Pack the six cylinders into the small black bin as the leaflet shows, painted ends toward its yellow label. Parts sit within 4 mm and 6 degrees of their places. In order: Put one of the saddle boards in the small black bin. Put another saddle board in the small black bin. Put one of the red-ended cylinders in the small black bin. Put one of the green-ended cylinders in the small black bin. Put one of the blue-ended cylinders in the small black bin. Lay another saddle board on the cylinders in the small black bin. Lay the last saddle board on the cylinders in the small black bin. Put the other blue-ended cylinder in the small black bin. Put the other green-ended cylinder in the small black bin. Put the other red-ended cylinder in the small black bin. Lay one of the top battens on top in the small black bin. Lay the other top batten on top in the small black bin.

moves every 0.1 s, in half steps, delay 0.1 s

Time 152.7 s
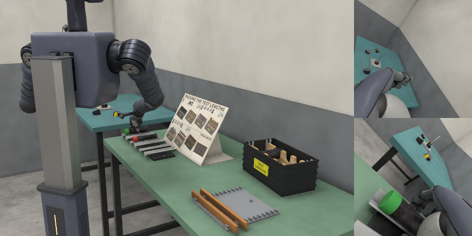C515 R435648734510596524455483588039t515520624i524574626m506574625r490540566l479539560e469578632 L383532727590524537538501408096t515512623i521394624m504394625r487393622l472396602e318588654

Rt500504499i499496499m500497499
Rt502516495i498492497m500492496r500501498l500500498
Rt503528490i498486495m500486494r500500497l501500497
Rt503531489i498483494m499484493
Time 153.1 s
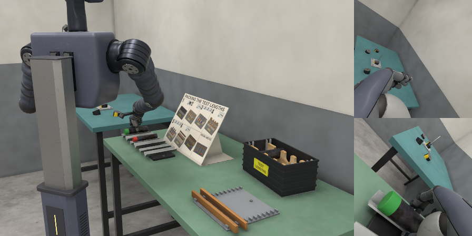C515 R434648734511597524455483588032t515524624i524570626m506572626r490541565l478539559e469578632 L382532727590524537538501408096t515512623i521394624m504394625r487393622l472396602e318588654

Ri498482495m499482494r500500497l501501497
Rr500500497
Ri498482495l500500498
Rr500500497l500500498
hold
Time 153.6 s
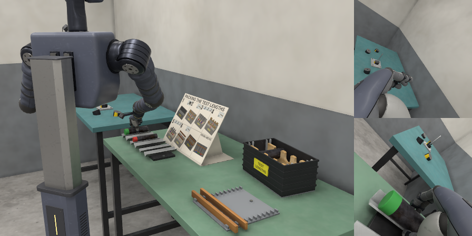C515 R434648734511597524455484588030t515525624i524570626m506571626r490540561l479540555e469578632 L382532727590524537538501408096t515512623i521394624m504394625r487393622l472396602e318588654

Rr500501497l500501498
R502490500
R502476500e524494499
R500450500t504529490m499482493r500501498l500501498e539486502
R498422500e548480502
